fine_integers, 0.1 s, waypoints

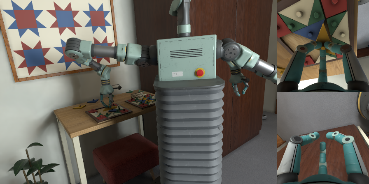R 320 -384 72, 14 -25 -96, 16 96 -23, 22, tips 0 -19 146, 16 9 146, -16 9 146. L 176 502 64, 0 0 -100, -62 -78 0, 8, tips 0 13 146, 9 -5 146, -10 -6 146. Base. Camera -988 84 462, 95 17 -26, 15 -99 -9
31995,-38417,7160,2076,29569,-3580,2185,0,-1898,14634,1639,939,14609,-1641,938,14609,17565,50249,6370,-29628,10340,-9,754,0,1251,14583,936,-534,14612,-1047,-590,14565,0,0,0

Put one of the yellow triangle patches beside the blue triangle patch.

31990,-38361,7182,2077,29569,-3565,2201,0,-1881,14629,1673,948,14622,-1674,946,14622,17240,49991,6292,-29520,10763,-65,0,0,485,14217,-60,37,14052,-246,8,14065,-10,-29,4
